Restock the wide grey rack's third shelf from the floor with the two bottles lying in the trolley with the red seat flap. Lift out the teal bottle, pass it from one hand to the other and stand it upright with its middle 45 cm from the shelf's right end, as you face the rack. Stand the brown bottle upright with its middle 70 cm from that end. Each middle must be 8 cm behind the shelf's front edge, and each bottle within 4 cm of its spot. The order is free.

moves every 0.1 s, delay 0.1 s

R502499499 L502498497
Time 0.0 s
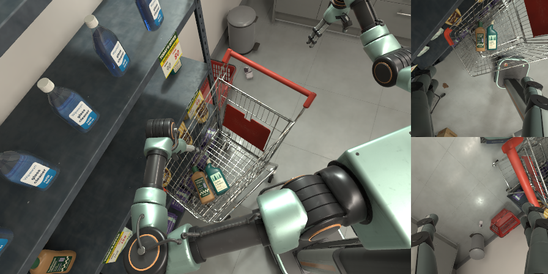C565 R590708445500600500406500466126t500425646i512574647m488574647e617672373 L445714323500600500594500534126t500575645i512426647m488426647e452641244

hold
L504499499501498499500
L507500501502495497500
L510501504504492494500
L514502506505488492500
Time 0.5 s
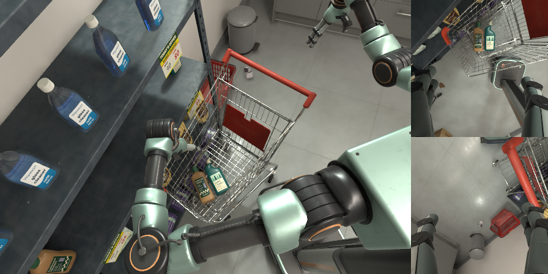C565 R590708445500600500406500466126t500425646i512574647m488574647e617672373 L446715324503600502592496539126t500575645i512426647m488426647e452642244

L517502509506485489500
L520501512507481486500
L521500516507477483500
L522498519507473481500
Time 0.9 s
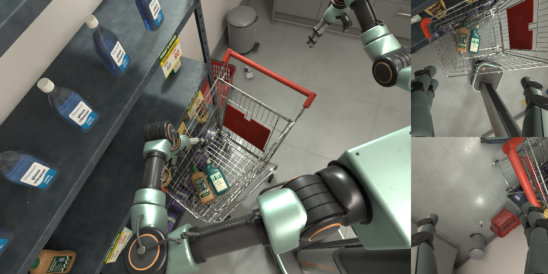C565 R590708445500600500406500466126t500425646i512574647m488574647e617672373 L453716329518598513579478558126t500575645i512426647m488426647e452641244

L523496522507470478500
L520492524506467475500
L518489527505464472500
L513486529504461470500
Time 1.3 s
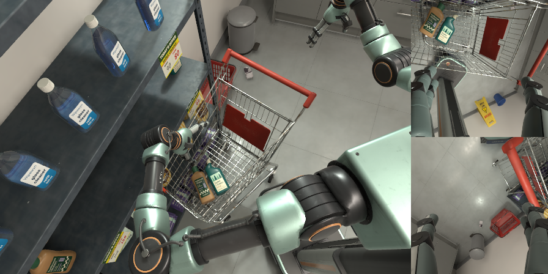C565 R590708445500600500406500466126t500425646i512574647m488574647e617672373 L462714340538586534536452580126t500575645i512426647m488426647e453645243

L507483530503458466500
L499481529501458464500
L490480529500455460500
L482481528499455458500
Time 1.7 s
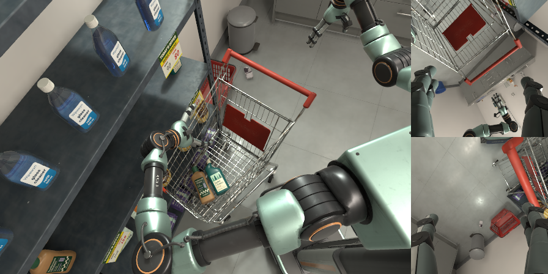C565 R590708445500600500406500466126t500425646i512574647m488574647e617672373 L463707354546563563461451578126t500575645i512426647m488426647e454648242

L472484524498454455500
L464487519499454453500
L456492513498454452500
L451498506499456451500
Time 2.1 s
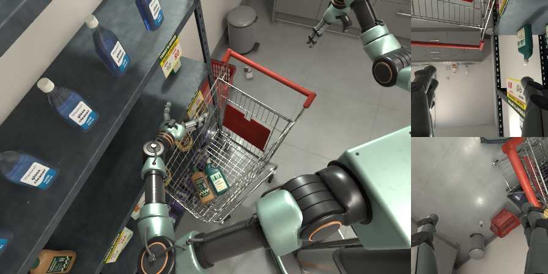C565 R590708445500600500406500466126t500425646i512574647m488574647e617672373 L449701364528539588405499530126t500575645i512426647m488426647e456652241

L449504499500457451500
L447511491500457451500
L446518484500457451500
L450524478502458453500
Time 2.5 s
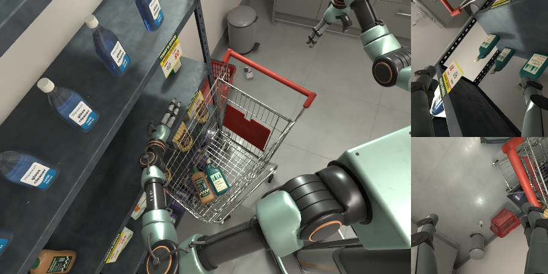C565 R590708445500600500406500466126t500425646i512574647m488574647e617672373 L426704364494531595427563475126t500575645i512426647m488426647e458656239

L454528472503459455500
L461532467503461458500
L468533465503463462500
L474534464503465465500
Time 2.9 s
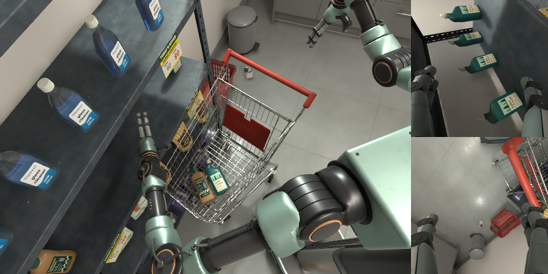C565 R590708445500600500406500466126t500425646i512574647m488574647e617672373 L406717352464540584500590457126t500575645i512426647m488426647e459660237

L480532464503467468500
L487530465503470471500
L492528467502473475500
L495525470502476479500
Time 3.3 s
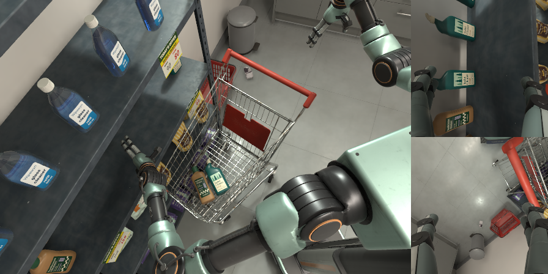C565 R590708445500600500406500466126t500425646i512574647m488574647e617672373 L398732337451556567556579474126t500575645i512426647m488426647e461662236

L498521474501480483500
L500517478501483486500
L502512483501487489500
L502507489501492493500
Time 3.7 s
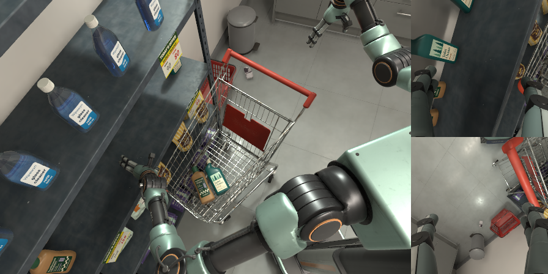C565 R590708445500600500406500466126t500425646i512574647m488574647e617672373 L396741327449567554577563495126t500575645i512426647m488426647e462664235

L502502494500496497500
hold
hold
L502498499500500500500
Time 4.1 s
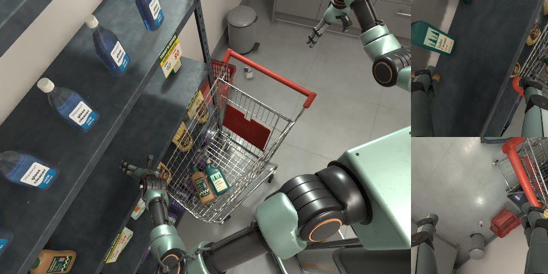C565 R590708445500600500406500466126t500425646i512574647m488574647e617672373 L397743325449569552580560500126t500575645i512426647m488426647e462664235

hold
Lt500493500i500507500m500507500
L503500499499499499500t500488500i500512500m500512500
L506503500498498497500t500489500i500511500m500511500
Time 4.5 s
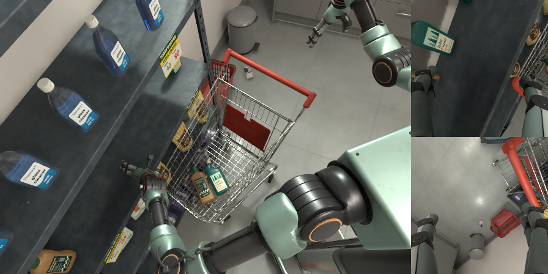C565 R590708445500600500406500466126t500425646i512574647m488574647e617672373 L397743325449569551580559500124t500571646i512430647m488430647e462664235

L511506501496496495500t500491500i500511500m500511500
L515509501494494493500t500493500i500511500m500511500
L519513502493493491500t500494500i500510500m500510500
L522515503492492488500t500494500i500504500m500504500
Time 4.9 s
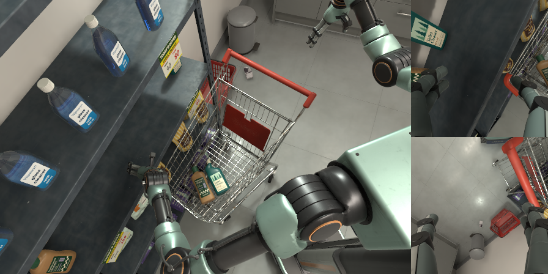C565 R590708445500600500406500466126t500425646i512574647m488574647e617672373 L401747326452576543585553502097t500559646i512445647m488445647e464668236

L523516503490492487500t500494500i500503500m500503500
L523516503490492487500t500499500i500504500m500504500
L522516503490491487500t500503500i500501500m500501500
L521516504490491486500t500501500i500501500m500501500
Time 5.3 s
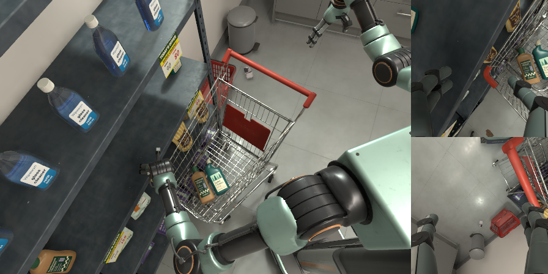C565 R590708445500600500406500466126t500425646i512574647m488574647e617672373 L410754327463589528593537506088t500554646i512450647m488450647e468679242

L522516504490491486500t500489500i500507500m500507500
L522516504490492487500t500497500i500501500m500501500
L523517503490491487500t500499500i500498500m500498500
L522516503490491486500
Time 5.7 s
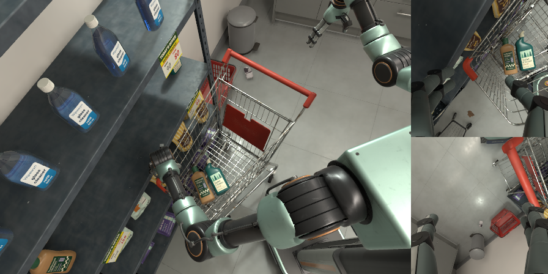C565 R590708445500600500406500466126t500425646i512574647m488574647e617672373 L419762329479597511597519514081t500550646i512453647m488453647e473689254

L522516503490491486500
L522516504490492486500
L523517504490492487500
L523516503490492487500
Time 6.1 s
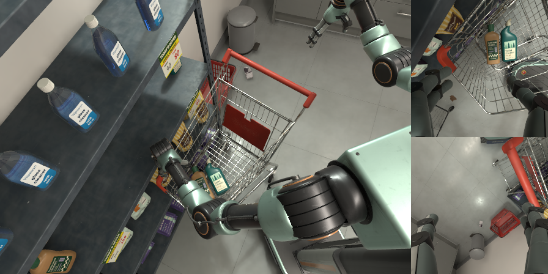C565 R590708445500600500406500466126t500425646i512574647m488574647e617672373 L428769330499600497597502524086t500552646i512449647m488449647e477693269

L523516503490491487500
L521513502491492488500
L519511501493494490500
L515508500494495493500
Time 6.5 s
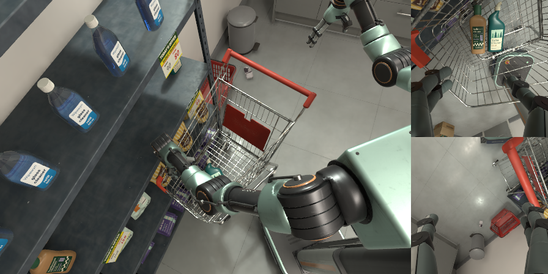C565 R590708445500600500406500466126t500425646i512574647m488574647e617672373 L437776332519597485592488536086t500552646i512449647m488449647e479692285

L511505499496497496500
L508501500498498497500
hold
L501498499
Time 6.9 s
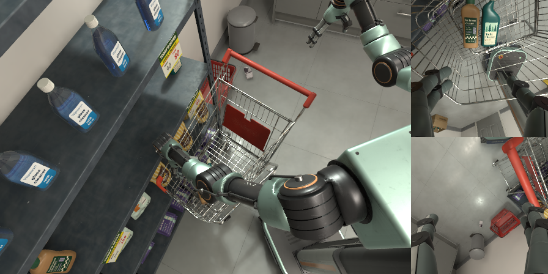C565 R590708445500600500406500466126t500425646i512574647m488574647e617672373 L441778332526595481590484541086t500552646i512449647m488449647e479689293

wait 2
R501499499
hold
L502497498
hold
